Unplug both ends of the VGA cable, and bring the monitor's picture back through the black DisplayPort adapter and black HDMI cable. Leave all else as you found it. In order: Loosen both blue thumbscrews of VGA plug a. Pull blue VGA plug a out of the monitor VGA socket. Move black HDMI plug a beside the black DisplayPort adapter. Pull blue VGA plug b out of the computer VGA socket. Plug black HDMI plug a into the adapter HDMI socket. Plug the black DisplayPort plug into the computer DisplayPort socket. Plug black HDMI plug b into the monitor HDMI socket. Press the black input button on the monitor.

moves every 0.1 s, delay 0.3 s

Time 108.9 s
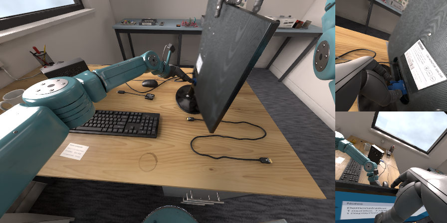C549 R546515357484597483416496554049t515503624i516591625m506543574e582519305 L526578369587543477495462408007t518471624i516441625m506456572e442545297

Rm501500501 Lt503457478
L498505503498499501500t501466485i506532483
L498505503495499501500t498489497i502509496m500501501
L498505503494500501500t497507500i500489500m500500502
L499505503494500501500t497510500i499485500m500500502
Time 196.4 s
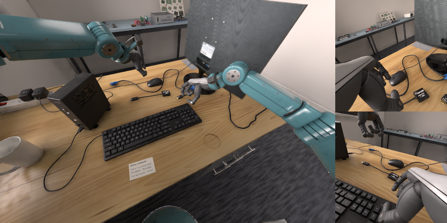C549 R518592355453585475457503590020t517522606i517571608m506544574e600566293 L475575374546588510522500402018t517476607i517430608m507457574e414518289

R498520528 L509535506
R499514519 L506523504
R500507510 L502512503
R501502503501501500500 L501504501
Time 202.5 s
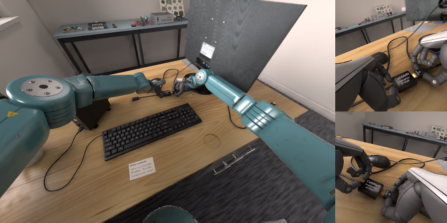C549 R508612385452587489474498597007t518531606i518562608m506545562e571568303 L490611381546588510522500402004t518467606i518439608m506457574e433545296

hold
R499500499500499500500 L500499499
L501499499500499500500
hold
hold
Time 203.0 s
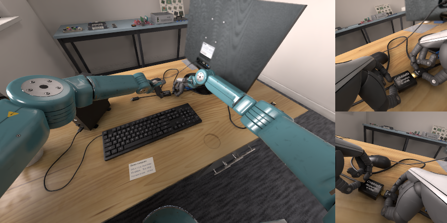C549 R508612385452587489474498597007t518531606i518562608m506545562e571568303 L490611381546588510522500402004t518467606i518439608m506457574e433544296

hold
R502500500
R503500500
hold
hold
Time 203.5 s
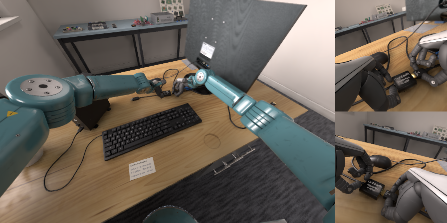C549 R508612385452587488474498596007t518531606i518562608m506545562e571568303 L490610381546588511523500403004t518467606i518439608m506457574e433544296

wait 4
R500499500
hold
hold
hold
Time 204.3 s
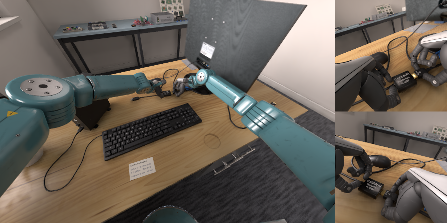C549 R509612385452587488474498596007t518531606i518562608m506545562e572568303 L490610381546588511523500403004t518467606i518439608m506457574e433544296

R500500499
R499500499
R498500499
hold
R497500500
R497500500
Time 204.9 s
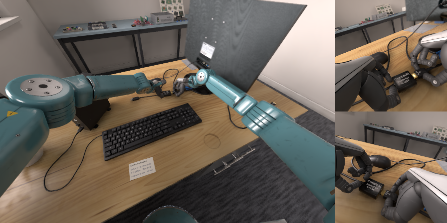C549 R509611385452587488474498596007t518531606i518562608m506545562e572569303 L490610381546588511523500403004t518467606i518439608m506457574e433544296

R497500499 L501500500
R497500499 L502500500
R497500499t500511494i503486492m500500501
Rt500513493i503484490 Li499500500
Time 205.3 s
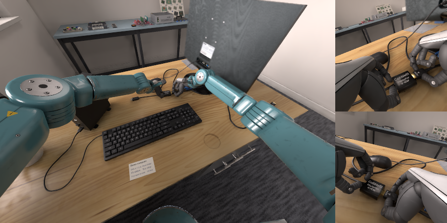C549 R508611385452587488474498596007t518531606i518562608m506545562e572569303 L490610381546588511523500403004t517467606i518439608m506457574e433544296

Rt501516492i504482489 Lt501500501
Rt502518490i501480487
Rt504520489i499479486 Lt502500501i500499500
Rt504521487i503477484
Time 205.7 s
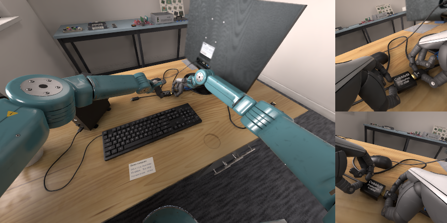C549 R507611385452587489474498596007t517532606i524561608m506545563e571569303 L490610381546588511523500403004t516467606i518439608m506457574e433544296

hold
Lt502501501
hold
L502500500
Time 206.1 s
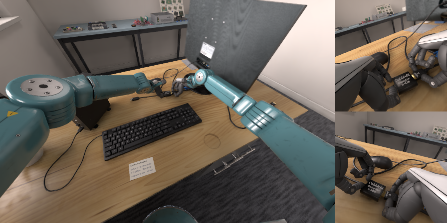C549 R507611385452587488474498596007t516532606i519562608m506545563e571569303 L490610381546588511523500403004t517467606i518438608m506457574e433544296

hold
hold
Lt502501500
Li500501500
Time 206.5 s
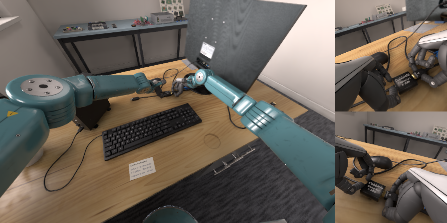C549 R507611385452587488474498596007t516532606i519562608m506545563e571569303 L490610381546588511523500403005t517467607i518438608m506457574e433544296

hold
hold
Li499500500
hold
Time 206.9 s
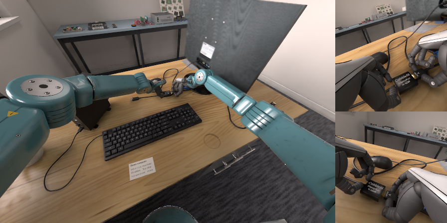C549 R507611385452587488474498596007t516532606i519562608m506545563e571569303 L490610381546588511523500403005t518468606i518439608m506457574e433544296

hold
hold
hold
Rt504521487 Lt501500500
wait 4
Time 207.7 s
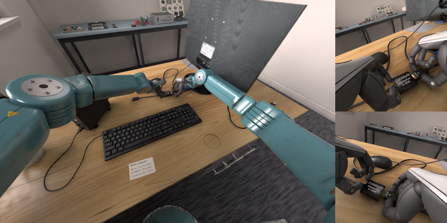C549 R507611385452587488474498596007t517532607i519562608m506545563e571569303 L490610381546588511523500403005t518468606i518439608m506457574e433544296

Lt501499501
hold
hold
hold
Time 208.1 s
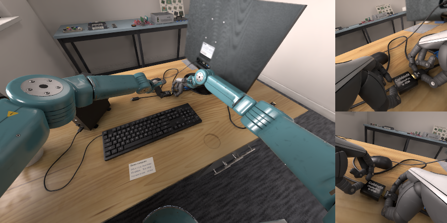C549 R507611385452587488474498596007t518532607i519562608m506545563e571569303 L490610381546588511523500403005t518468606i518439608m506457574e433544296

hold
hold
Lt501501500
hold
hold
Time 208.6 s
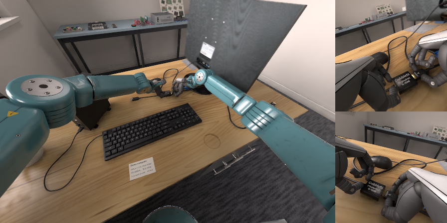C549 R507611385452587488474498596007t518531607i519562608m506545563e571569303 L490610381546588511523500403004t518467607i518438608m506457574e433544296

hold
hold
hold
hold
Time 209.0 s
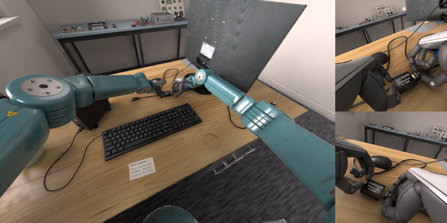C549 R507611385452587488474498596007t518531607i519562608m506545563e571569303 L490610381546588511523500403005t518467606i518438608m506457574e433544296

R496501499 L505500500i500501500
R495501498 L507500500
R494501497
hold
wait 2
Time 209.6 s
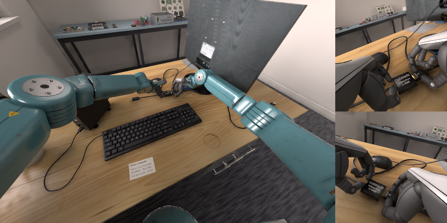C549 R507611384452587489474498597007t517532607i519562608m506545563e572569303 L491610381545588511523500403005t517467606i518438608m506457574e434544296

Lt503501501
hold
Lt503501502
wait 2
Lt504501501
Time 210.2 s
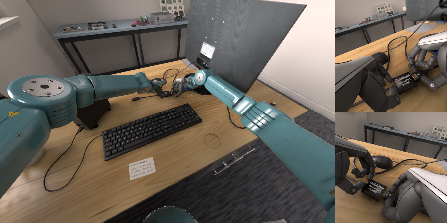C549 R507611384452587489474498597007t517532607i519562608m506545563e572569303 L491610381546588511523500403004t517467606i518439608m506457574e434544296

hold
Li499500500
hold
Lt504500501
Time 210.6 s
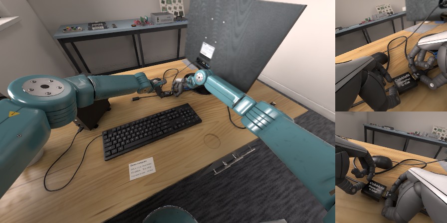C549 R507611384452587489474498597007t517532607i519562608m506545563e572569303 L491610381546588511523500403004t517468606i518439608m506457574e434544296

Li499499500
Rt504522487
hold
Lt505500501
hold
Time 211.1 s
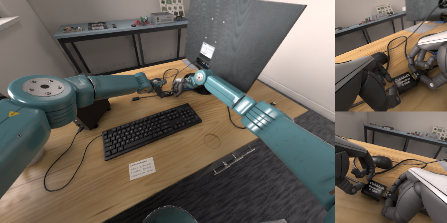C549 R507611384452587489474498597007t517532607i519562608m506545563e572569303 L491610381546588511523500403005t517467606i518438608m506457574e434544296

hold
hold
Li500501500
L505500500
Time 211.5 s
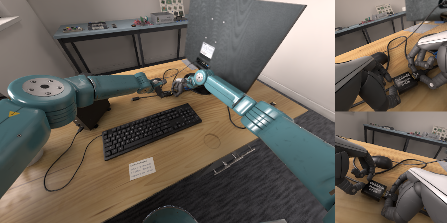C549 R507611384452587489474498597007t518531607i519562608m506545563e572569303 L491610381546588511523500403005t517467606i518438608m506457574e434544296

hold
hold
hold
hold
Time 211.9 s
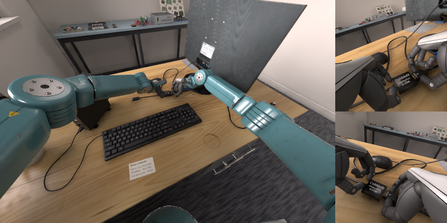C549 R507611384452587489474498597007t518531607i519562608m506545563e572569303 L491610381546588511523500403004t518467606i518439608m506457574e434545296

hold
R494501497 L507501500
R493501496 L508501500
hold
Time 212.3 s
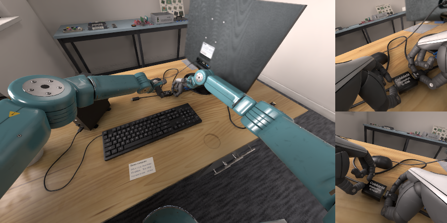C549 R507611384452587489474498597007t518531607i519562608m506545563e572569303 L491610381546588511523500403004t518467606i518439608m506457574e434545296

L507500499
Lt505500500
hold
hold
